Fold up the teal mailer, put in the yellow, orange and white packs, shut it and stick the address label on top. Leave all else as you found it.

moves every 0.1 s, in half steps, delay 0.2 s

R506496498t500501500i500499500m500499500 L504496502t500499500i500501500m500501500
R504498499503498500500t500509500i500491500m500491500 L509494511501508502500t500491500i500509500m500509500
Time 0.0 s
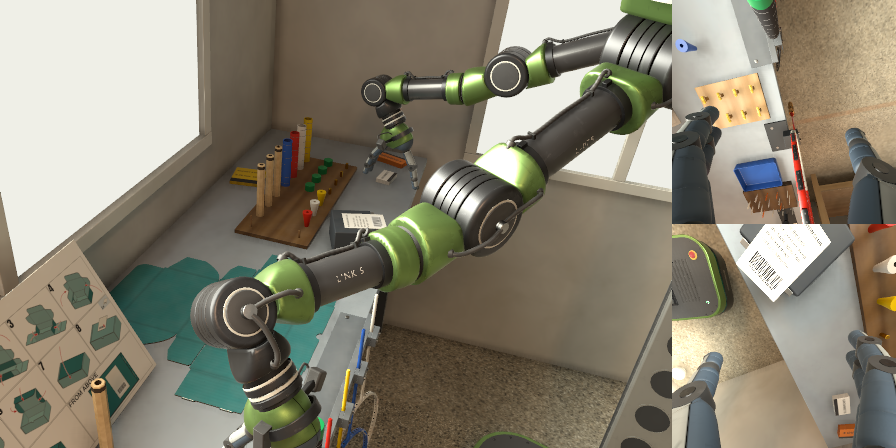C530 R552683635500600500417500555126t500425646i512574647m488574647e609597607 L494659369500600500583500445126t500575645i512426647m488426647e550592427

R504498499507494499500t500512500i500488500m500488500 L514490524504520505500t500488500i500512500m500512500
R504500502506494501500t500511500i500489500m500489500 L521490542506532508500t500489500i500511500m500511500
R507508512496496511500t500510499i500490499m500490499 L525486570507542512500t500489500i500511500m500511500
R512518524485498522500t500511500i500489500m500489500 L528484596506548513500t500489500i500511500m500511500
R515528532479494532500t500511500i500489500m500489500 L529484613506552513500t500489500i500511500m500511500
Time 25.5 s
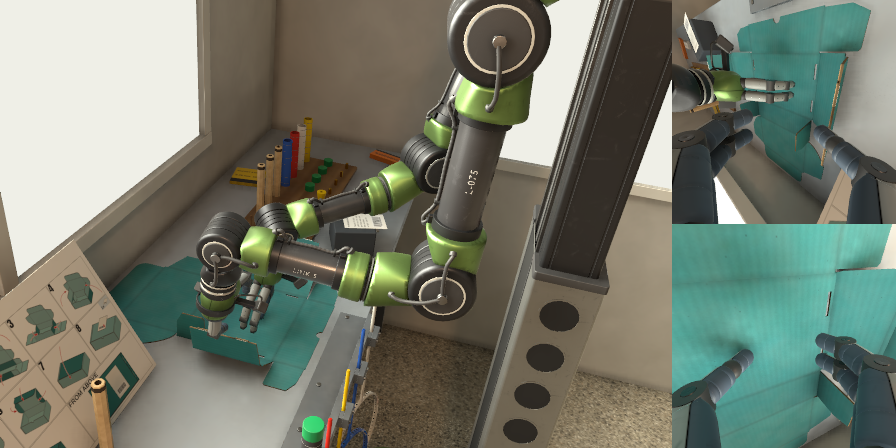C530 R473718517478592469479464409066t500458646i512541647m488541647e558631544 L464685483508574566469565431064t500541646i512460647m488460647e551633446

R632466582493498521500t500506499 L600604471488498504500
R637474598491498520500t500508499 L607600494501496494500
R627486614488498514500 L590588510505496491500
R613494622485496507500 L562572514505496491500
R596506630483496498500 L532546511
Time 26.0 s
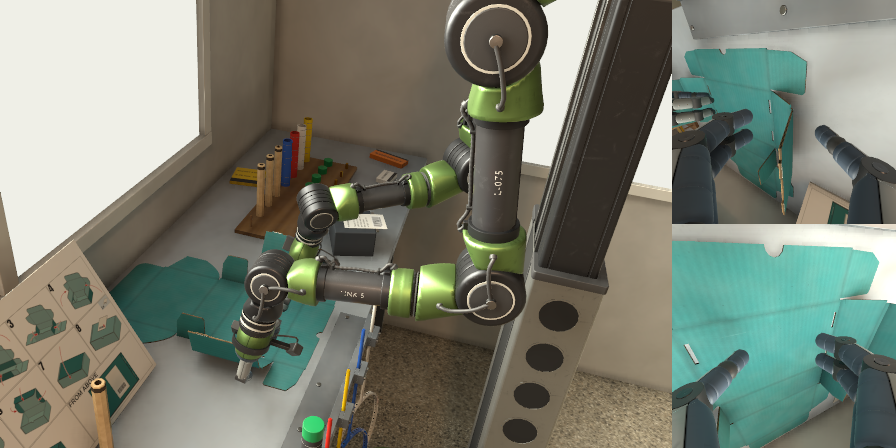C530 R491710529469588465484459410069t500455646i512541647m488541647e586633553 L481706473501584554466551421065t500542646i512460647m488460647e569631442

R581516630481496492500 L514522504502500496500
R561528612483498491500
R541536587487498490500
R524530553 L500500500
hold
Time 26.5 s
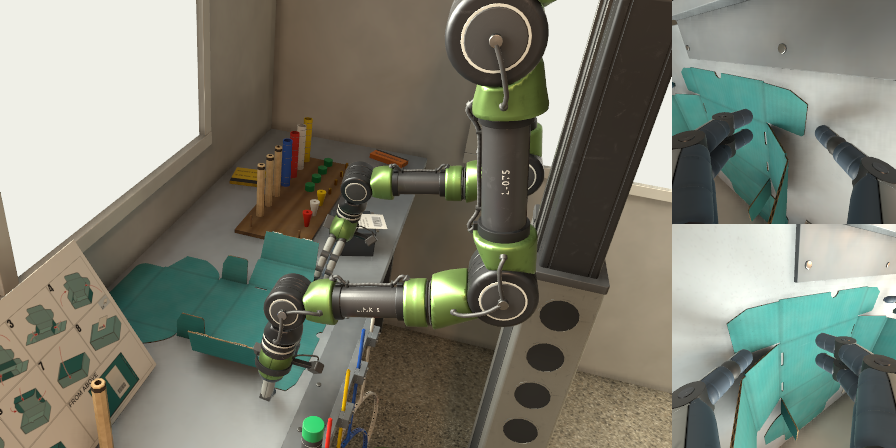C530 R511711556470583453486447416066t500458645i512541647m488541647e604630545 L489715475504583556469554422065t500542646i512460647m488460647e572631441

R506506508
hold
hold
hold
Rt500508500i500492500m500492500 Lt500493500i500508500m500508500
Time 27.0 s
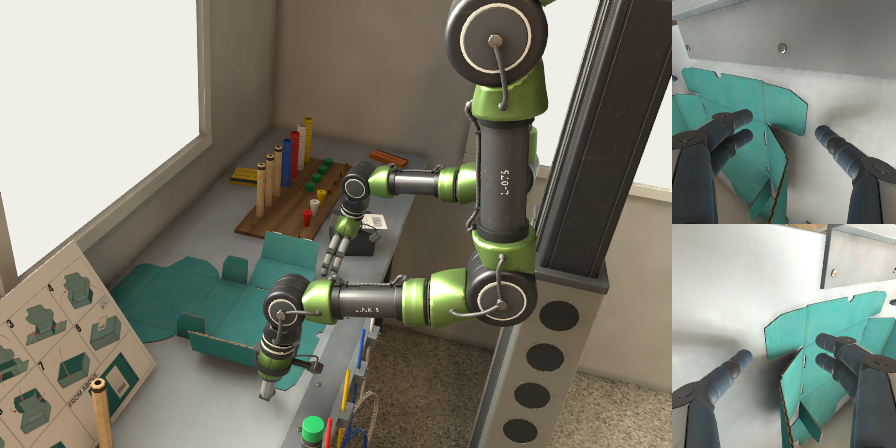C530 R514715562473582450485445418066t500458645i512541647m488541647e601631543 L489715475504583556469554422065t500542646i512460647m488460647e571631441

Rt500512500i500488500m500488500 Lt500488500i500512500m500512500
Rt500512500i500488500m500488500 Lt500488500i500512500m500512500
Rt500502500i500498500m500498500 Lt500497499i500502499m500502499
Rt500511497i500492498m500492498 Lt500489497i500509498m500509498
Rt500502500i500498500m500498500 Lt500497499i500502499m500502499
Rt500511497i500491498m500491498 Lt500488498i500509499m500509499
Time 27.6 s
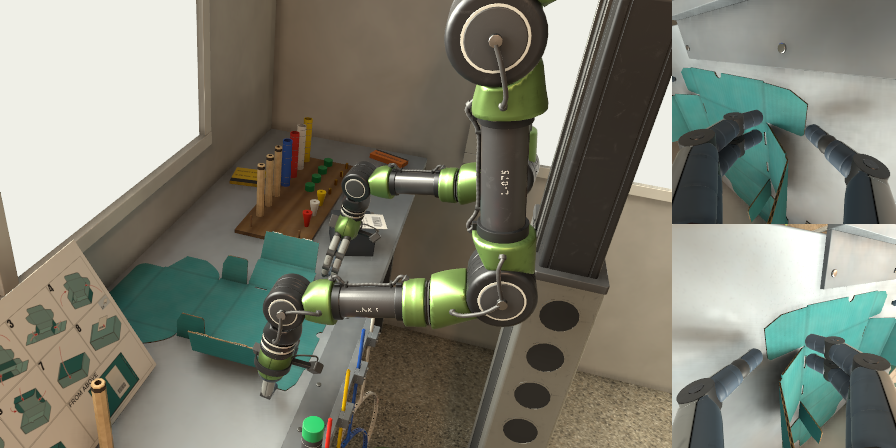C530 R514715562473582450484445418044t500469645i512530647m488530647e601631543 L489715475504583556469554422044t500531646i512470647m488470647e571631441

Rt500499502i500499501m500499501 Lt500501501i500500501m500500501
R500506497t500505499i500496499m500496499 L503506500t500496500i500503500m500503500
R498520494t500496502i500502501m500502501 L505520506t500505502i500498501m500498501
R497526490 L506528511
R496522485500498500500 L507522515t500504501
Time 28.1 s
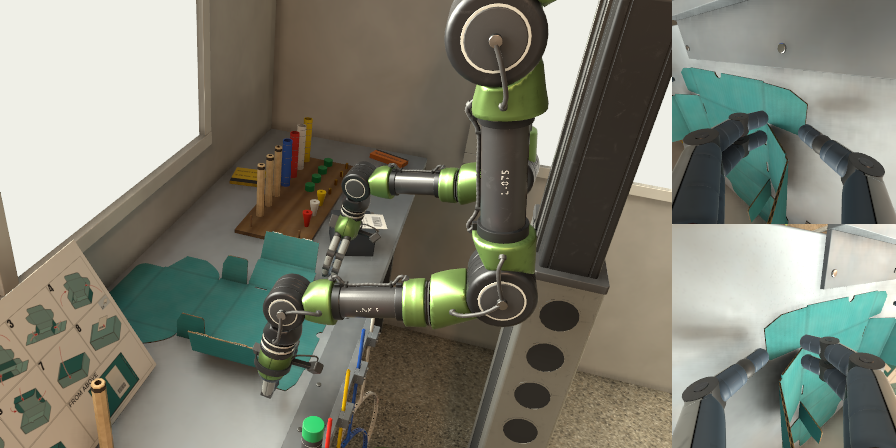C530 R514716562473582450484445418033t500475645i512525646m488525646e601631543 L489715475504583556469554422032t500524644i512475646m488475646e571631441

R495512481 L507512518
R496504475 L507502522i500499500m500499500
R497498477 L509496521
R499490483 L507488515
R500484487 L506484511
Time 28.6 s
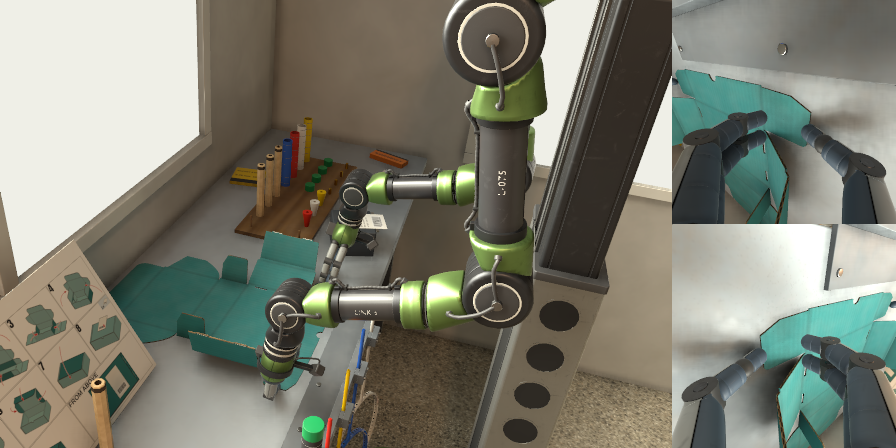C530 R513719559474583450485446417037t500472645i512526647m488526647e600631545 L490719479504583556469554422038t500528646i512474646m488474646e570631440

R500478490t500504499 L505478509t500495499
R498474491t500507499 L503474510t500492499
R498472488t500509499 L504472512t500491499
R496468483t500511498 L505468516t500489498
R496464475t500512498 L509464521t500488498
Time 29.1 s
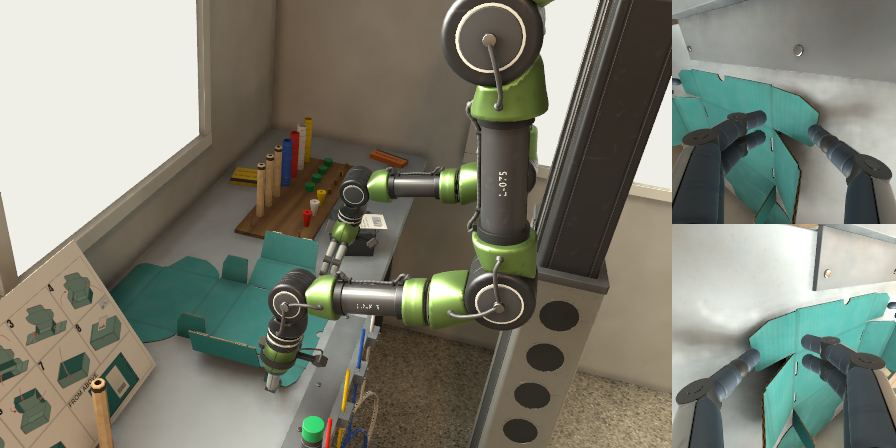C530 R512716557474583451485446417043t500466646i512526647m488526647e602631545 L491716481504583555469554421044t500534646i512474647m488474647e571631439

R492464468t500514498 L511464530t500486498
R490466459t500515498 L513466538504500499500t500486497
R489474450t500516497 L515474547t500485497
R485484440t500516497 L519484556t500485498
R483496434t500512498 L521496562
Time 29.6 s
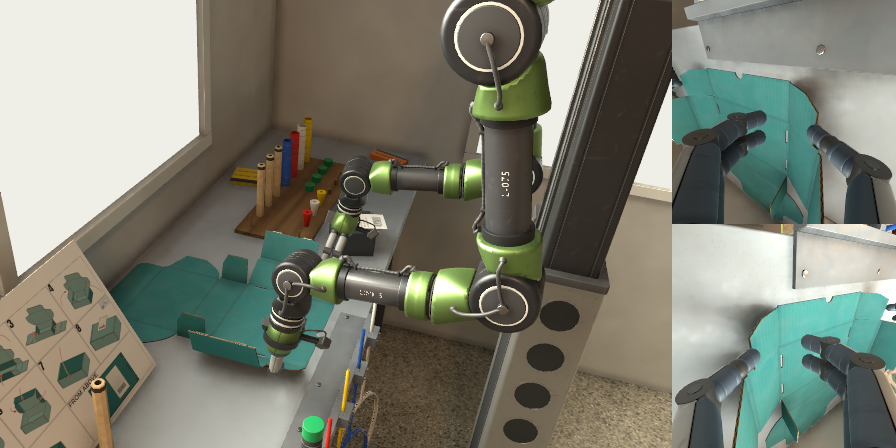C530 R511706553474584452485448416041t500468645i512526647m488526647e605630547 L492706485503584554469552421039t500530645i512474647m488474647e572630436

R486504434492500499500t500502501 L523504561506500495500t500500502
R486506437488500502500t500494504 L519506559509500495500t500507503
R487510442483498504500t500489505 L519510556516502495500t500511504
R488518446479498506500t500487505 L520518553521502494500t500514505
R490530452475496507500t500485504 L516530546525504493500t500516504
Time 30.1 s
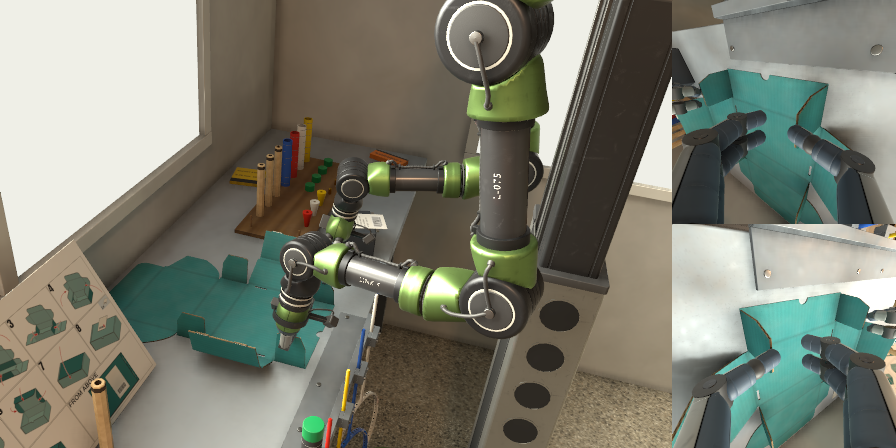C530 R507705540473582449485444418022t500487642i512526647m488526647e603631551 L495705498504582557470556423023t500513642i512474647m488474647e569631433

R492540461472496507500t500483504 L513540538527504492500t500517504
R493546472473496508500t500484503 L508546527527504492500t500515503
R495546484478498507500t500490501 L505546516523502494500t500509501
R499546493484498505500 L504546505517502496500
Rt500498500 Lt500502500
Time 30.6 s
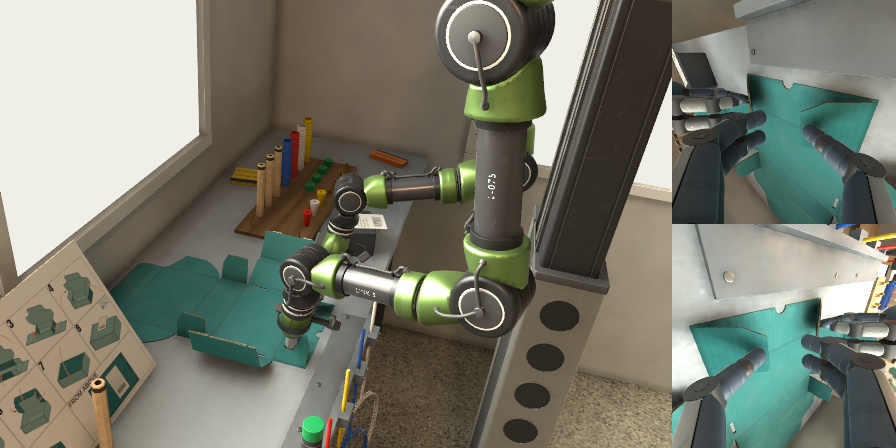C530 R505711531471571435490431428039t500471647i512526647m488526647e601631551 L498711506510571570471569434040t500530647i512474647m488474647e567631435

R503494500504500499500t500499500 L502494499496500501500t500501500
R503464500515502496500 L502464499484498502500t500503501
R505436509524504491500 L498438488475496507500t500502500
R507424522529506492500t500499500 L494424477469496509500t500499500
R512426531531506491500t500501500 L492426468467494511500
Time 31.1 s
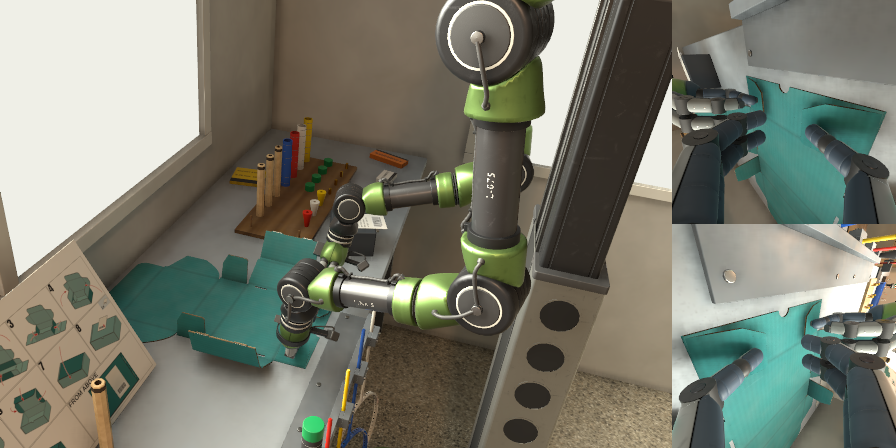C530 R505712531471570434491430429041t500468646i512526647m488526647e601631551 L498712507510570571471570435042t500532647i512474647m488474647e567631435

R512432531537508499500t500504499 L485436468477482503500t500496499
R512442528548514513500t500505499 L474456477496454488500
R513452526558520528500 L460474486513428477500t500497499
R513466526565524540500 L451486493518410471500
R511480527566526544500 L443492496517406466500t500499500
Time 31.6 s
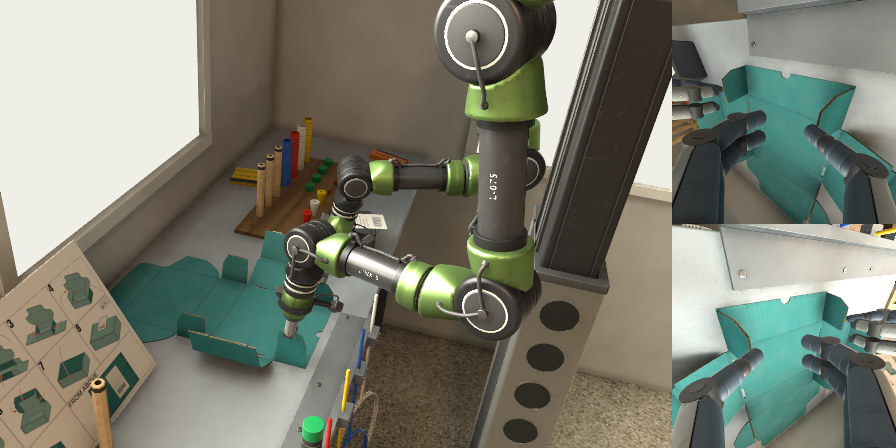C530 R507699537469584455485449415039t500470646i512526647m488526647e606630554 L495700501501580559478558422039t500529646i512474647m488474647e568631433

R510496528567526546500 L439494500513404464500
R507510525561524544500 L437496501509404463500
R502524519549518535500 L434496504504404463500
R500528510532512523500 L434498504500404464500
R501520504 L435498505497404464500
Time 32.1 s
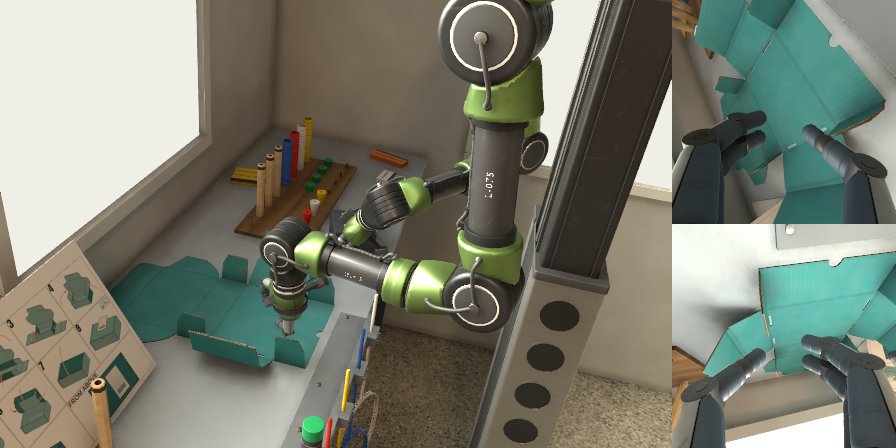C530 R509696545438578509476492403037t500472645i512526647m488526647e606628571 L481697501475577559551562441037t500528645i512474647m488474647e561633440

L437498507494404464500
R503502500501500502500 L439498510494402464500
L438498511493402465500
L438498511491404463500
L438500511491404463500
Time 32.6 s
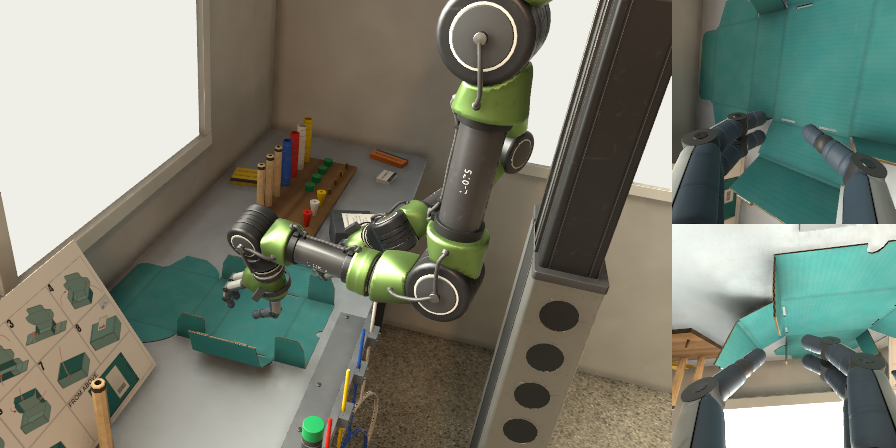C530 R509699546433572519472500404037t500472645i512526647m488526647e602629571 L468697502463586536589544487037t500528645i512474647m488474647e550633446

L438500511493404462500
L440502512493404462500
L442504511494404461500
L445506511496404460500
L445510511498406458500
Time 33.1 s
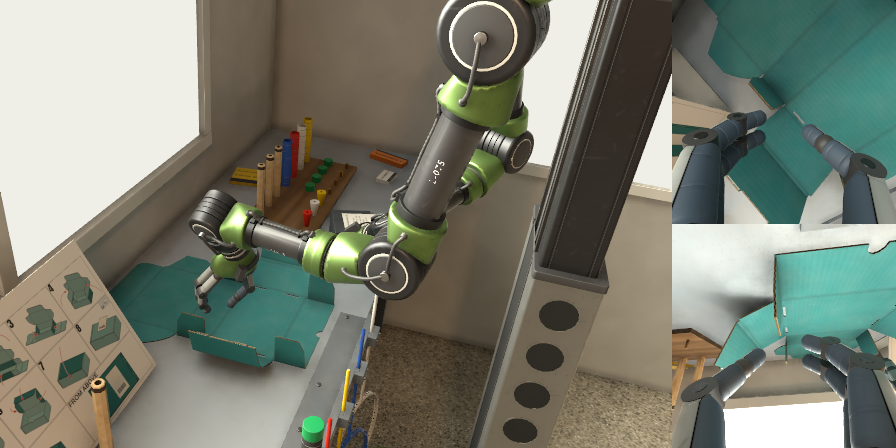C530 R509699546433572519473500404037t500472645i512526647m488526647e603629571 L453698504476597504581518556037t500528645i512474647m488474647e528630456

L450514511500414462500
L459520510503430469500
L473520508504452479500
hold
L496504501500490497500
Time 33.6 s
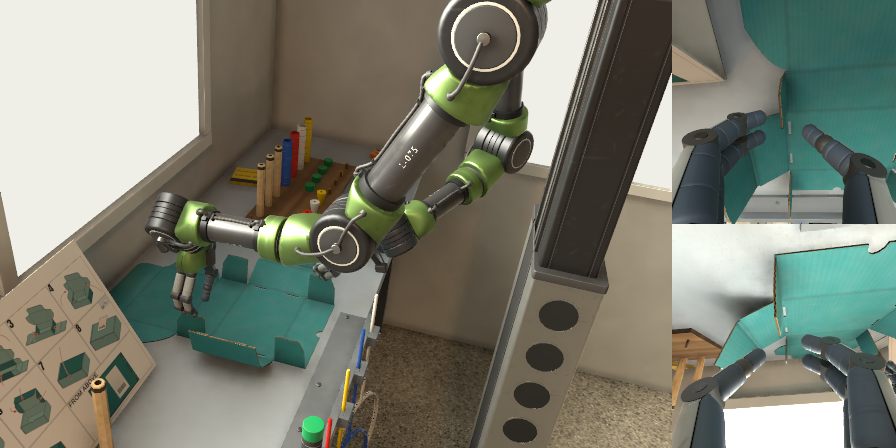C530 R509700546433572519473500404037t500472645i512526647m488526647e603629571 L442702506505600497534501594037t500528645i512474647m488474647e511623461

hold
hold
hold
R500492503
R499486506
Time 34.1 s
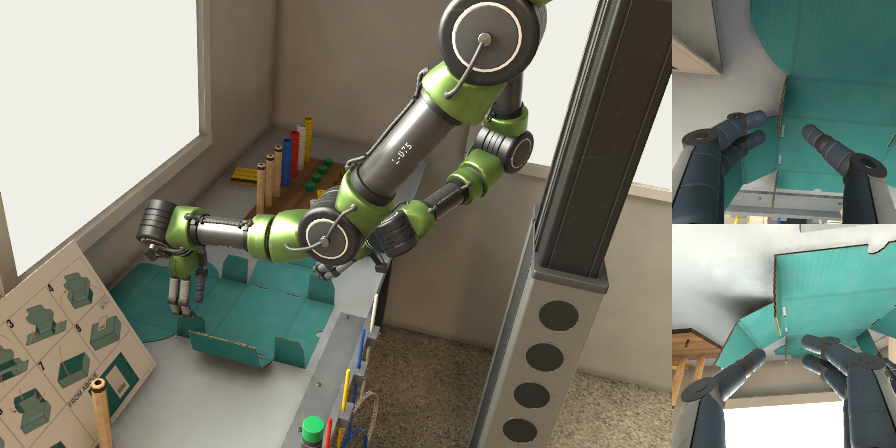C530 R509699546433572519473500404037t500472645i512526647m488526647e603629571 L441703507508600497527500596037t500528645i512474647m488474647e509623461

R502494509500498500500
R502506509
hold
hold
hold
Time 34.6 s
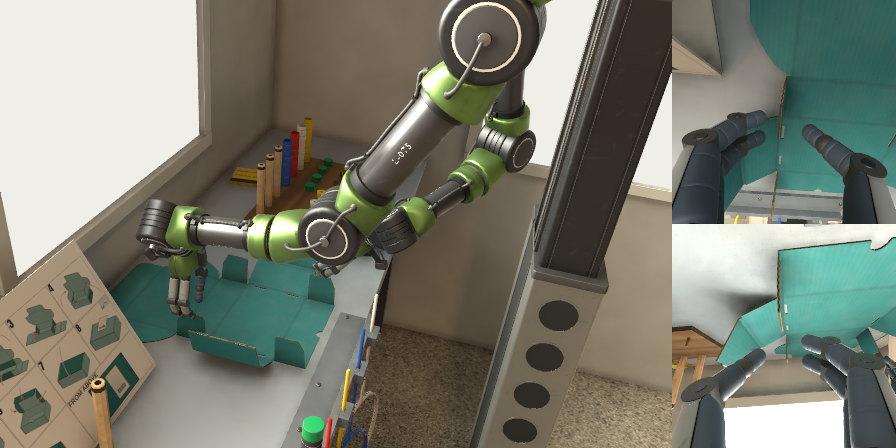C530 R509699547433572518473500404037t500472645i512526647m488526647e604628571 L441703507508600497527500596037t500528645i512474647m488474647e509623461

R502500499
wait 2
R502526499t500505500i500495500m500495500 L502526503t500495500i500505500m500505500
R502552499 L503552508
R502568499t500505500i500495500m500495500 L503568508500498500500t500495500
R503564500t500505500i500495500m500495500 L501562504t500495500i500505500m500505500
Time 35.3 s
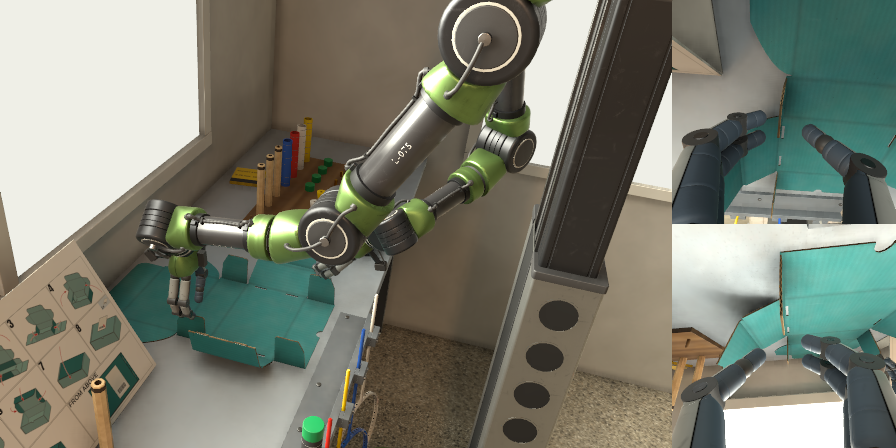C530 R509702548433572518474500404033t500474645i512524647m488524647e603629570 L441705507508600497527500596034t500526645i512475647m488475647e508622462

R503544500t500505500i500495500m500495500 L503542500t500495500i500505500m500505500
Rt500505500i500495500m500495500 Lt500495500i500505500m500505500
Rt500505500i500495500m500495500 Lt500495500i500505500m500505500
Rt500505500i500495500m500495500 L502498499t500495500i500505500m500505500
Rt500505500i500495500m500495500 Lt500495500i500505500m500505500
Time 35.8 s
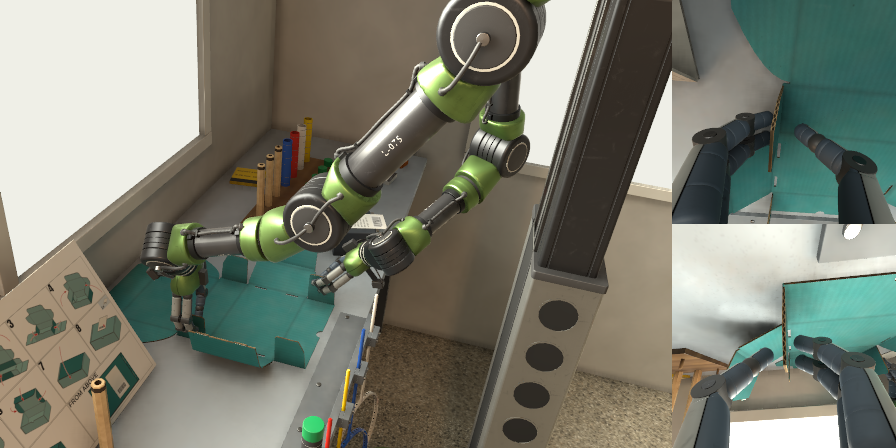C530 R508712548433572518474500404020t500481645i512518647m488518647e600630568 L441715508509600497526500596020t500519645i512482647m488482647e503619464

Rt500505500i500495500m500495500 Lt500495500i500505500m500505500
Rt500505500i500495500m500495500 Lt500495500i500505500m500505500
R500498500500500497500t500505500i500495500m500495500 L502500499t500495500i500505500m500505500
R493496501496500485500t500505500i500495500m500495500 L502502499t500495500i500505500m500505500
R483494504492500471500t500505500i500495500m500495500 L502504499t500495500i500505500m500505500
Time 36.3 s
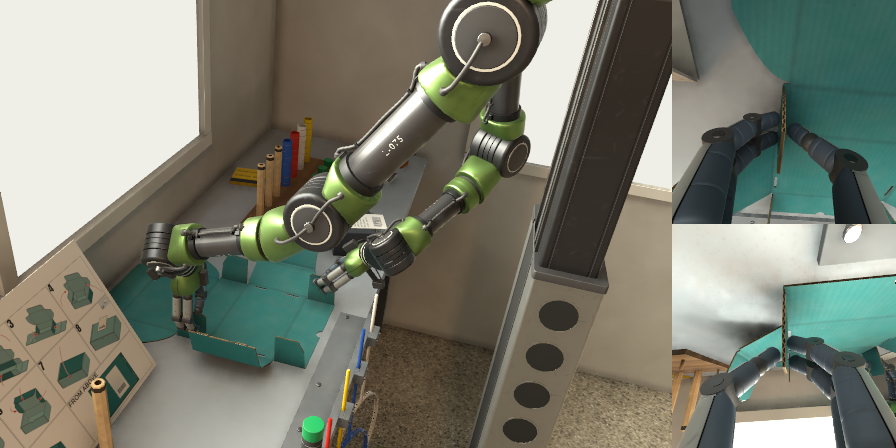C530 R509712548433572518474500404005t500489645i512510647m488510647e600630568 L441715508508600497526500597006t500511645i512489647m488489647e503619464

R475492507488500459500t500504498i500496498m500497498 Lt500499500i500501500m500501500
R469490507488500453500t500513493i500489494m500490495 Lt500491495i500508496m500507496
R468492508487500452500t500522486i500482490m500483491 Lt500481489i500515492m500514492
R465492507486500450500t500524485i500481490m500481490 Lt500475484i500520489m500519490
R465494510486500450500 Lt500477486
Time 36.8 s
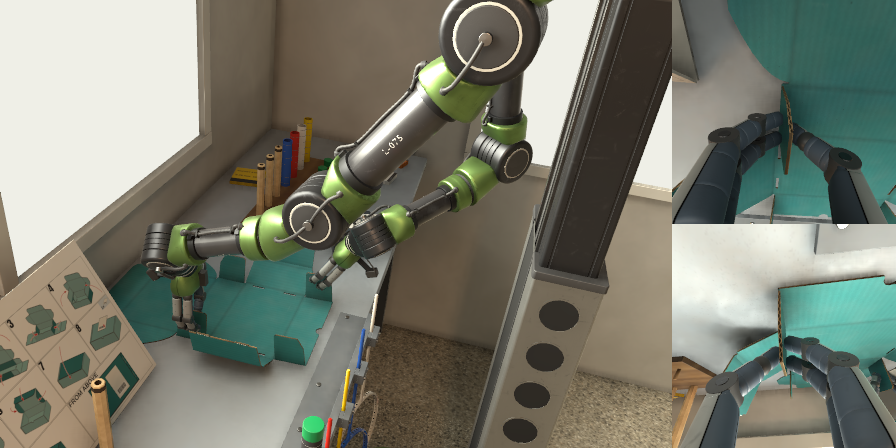C530 R506711549450585514473500404000t500492645i512508647m488507646e599631562 L441716508508600497526500597000t500508646i512491647m488492647e502618464

R465498510486500450500t500522487m500480490
R465502510487500449500i500483491 Li500520490
R463508509487500449500
R462516510489500455500
R462524510491500463500 L504500502
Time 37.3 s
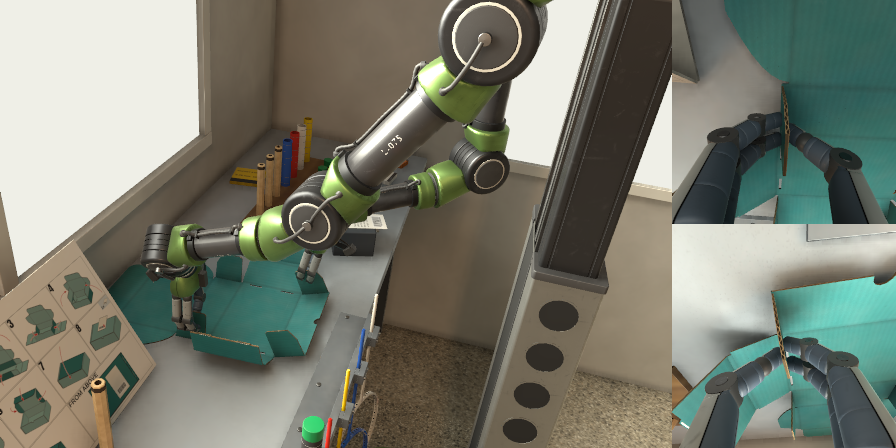C530 R498710551488599503474500403000t500493644i512506646m488508646e579633551 L441716508508600497526501597000t500506644i512492646m488493646e502618464

R467534511494502477500
R473542511
R480550511
R488556507
R497554505
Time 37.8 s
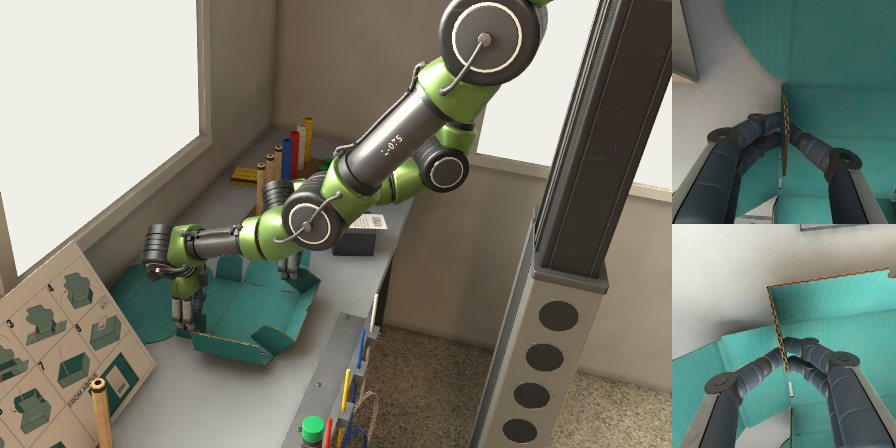C530 R490713552508600497474500404000t500495643i512506645m488509647e561631549 L441716508508600497526500597000t500506644i512492646m488493646e503618464

R505548503
R504530502501500502500
hold
hold
hold
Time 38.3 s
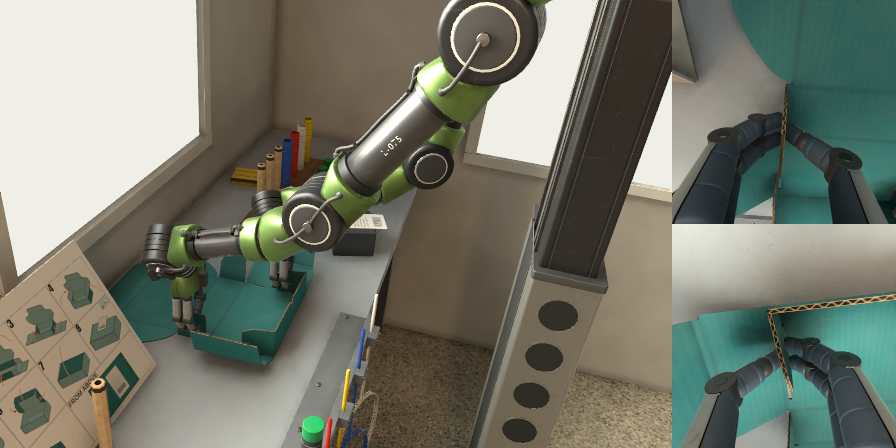C530 R486719553509600497474499404000t500495642i512507645m488510647e556630549 L441716508508600497526500597000t500506644i512492646m488493646e503619464

L508496501505498516500
L516490500509498534500
L525488496514498550500
L531488493516498559500
L533490494516498562500
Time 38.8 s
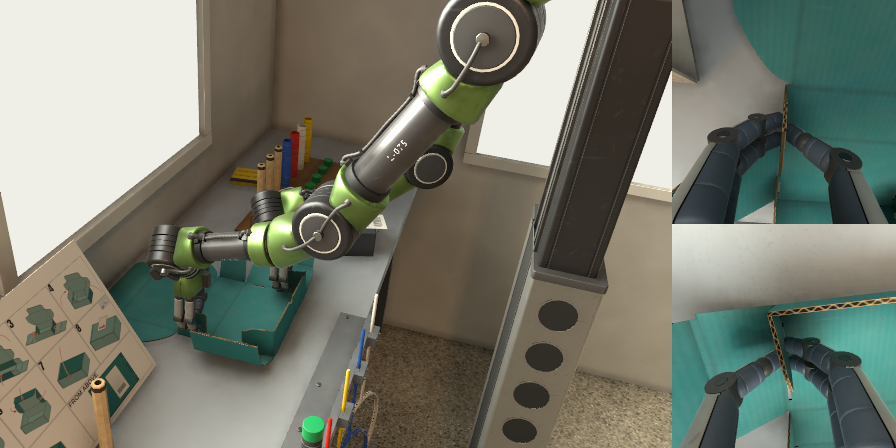C530 R486719553509600497474499404000t500495642i512507645m488510647e556630549 L442715508497600500525500597000t500506644i512492646m488492646e516626460

L535494495517500563500
L536498494517500563500
L538500493518500565500t500479488i500521489
L539504492515500557500
L539508492512500547500
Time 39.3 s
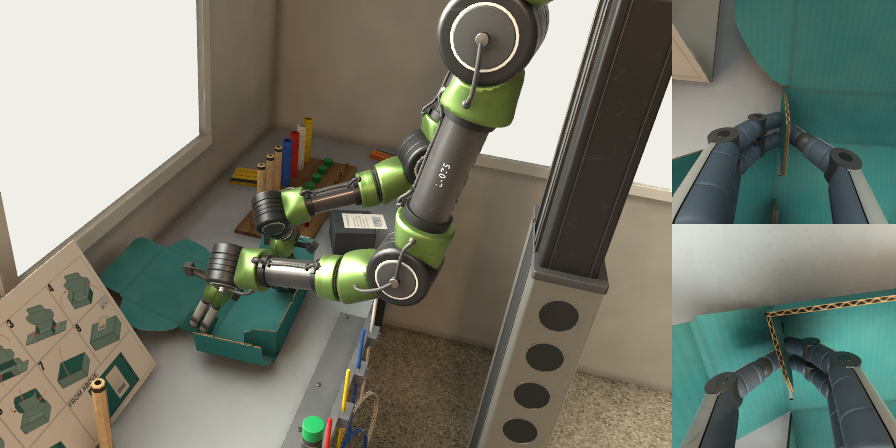C530 R487719553509600497474499404000t500495642i512507645m488510647e556630549 L447714506454588512525500597000t500506644i512492647m488493645e544633448

L538512490508500529500
L537518491505500516500
L537524491
L535532493
L532538492t500478487i500519491
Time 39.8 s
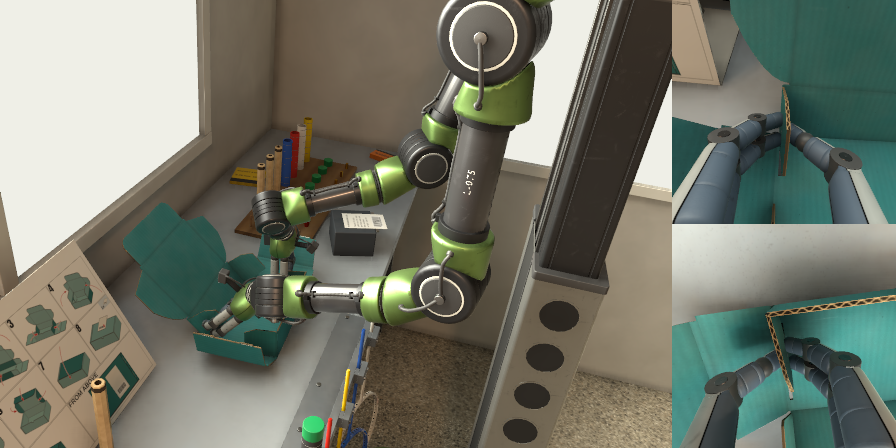C530 R487719553509600497474499404000t500495642i512507645m488510648e556630549 L453714505432572517525500597000t500506644i512492646m488493645e555633443

L531542493
R508512501 L523544494
R507508499 L516544498499502498500
R506504501 L507538499
R506502501
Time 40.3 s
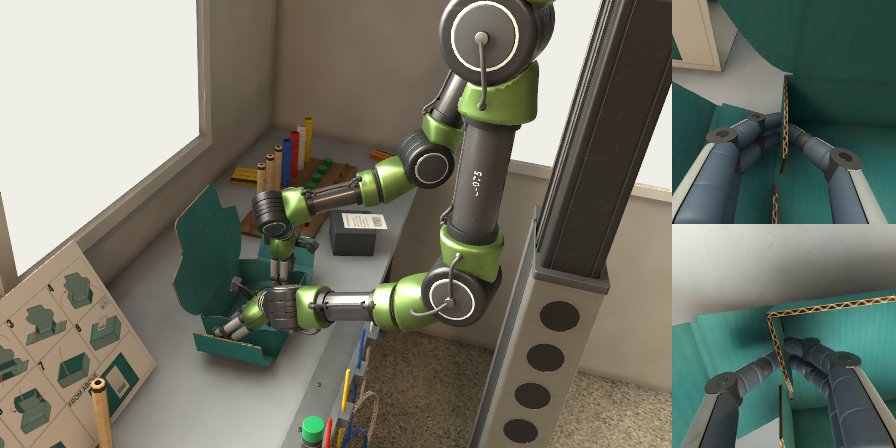C530 R487719553508600497474499404000t500495642i512507645m488510648e556630549 L458718503431570518524500597000t500505643i512492645m488492646e557633442

R506502501
hold
R503506500
hold
hold
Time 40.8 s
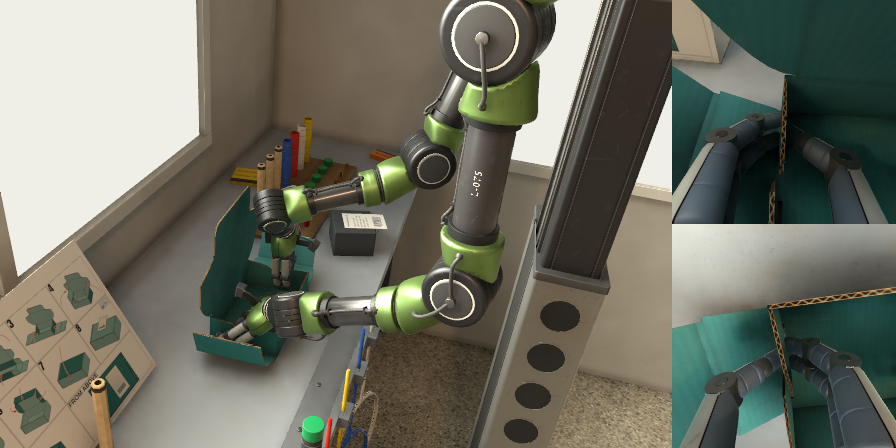C530 R487718554508600497474499404000t500495642i512508645m488510647e557630549 L459720503430569518525500597000t500505643i512491645m488491647e557633442

L497518502502500503500
L497520502503500510500
L497520502504500515500
L498520501504500515500
L498520501504500515500
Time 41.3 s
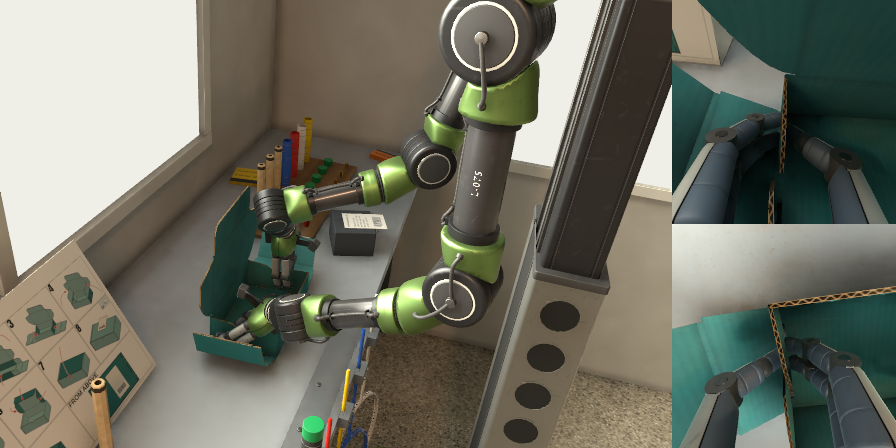C530 R487718554508600497474499404000t500495642i512508645m488510647e557630549 L460720503426565519525500597000t500505643i512491646m488491646e557633442

Ri500481491m500478489 L497520502503500513500
hold
L497520500
hold
hold
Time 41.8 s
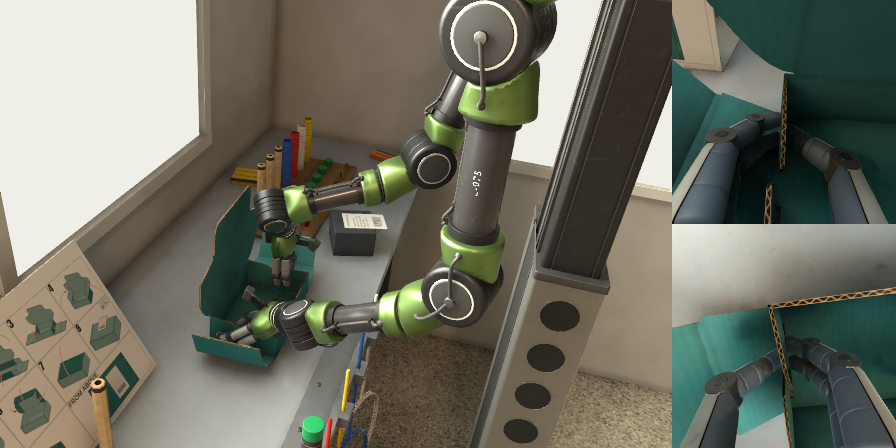C530 R488718554508600497474499404000t500495642i512508645m488510647e557630549 L460720504422559519524501597000t500505643i512491646m488491646e556633442

hold
R500504500t500510495i500490496m500489495
R500500500t500501500i500499500m500499500
R500490500t500499500i500501500m500501500
R500474500t500497500i500503500m500503500
R500448500t500497499i500503499m500503499
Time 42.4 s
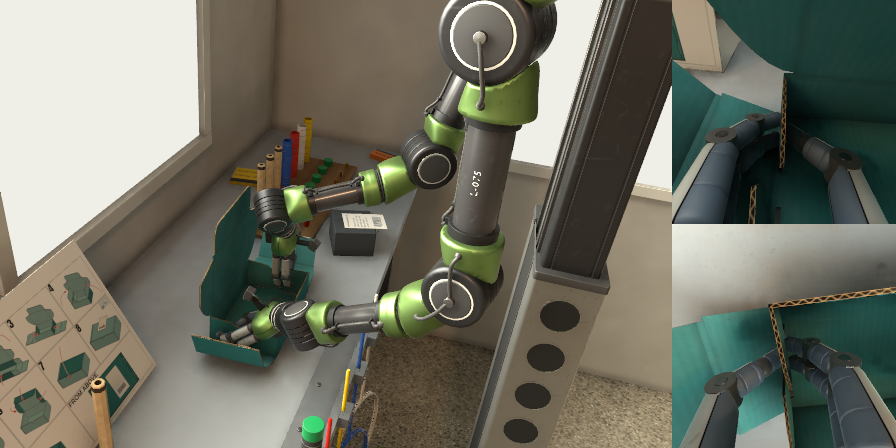C530 R488718554508600497473499404000t500494643i512509646m488511648e557630549 L460720504421559519524501597000t500505643i512491646m488491646e557633442

R497424500t500491501i500508500m500509499
R499404498t500481502i500517500m500516499 L496516498501502502500
R501400502498504501500t500481502i500517501m500515499 L496516498502500503500
R503422510490526516500t500486502 L496514498502500503500
R506452521478552530500t500493501m500505500 L496512498501500504500
